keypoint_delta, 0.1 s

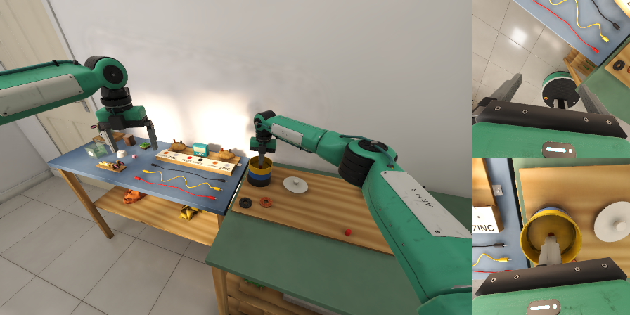R 116 475 663, 0 100 2, 99 0 -17, 0. L -314 275 465, 0 100 0, 100 0 9, 110. Base. Camera 590, 0 56 83, 100 0 0

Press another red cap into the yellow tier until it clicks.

R500486504501501496501500496 L501502506499500499499499499 B500500500
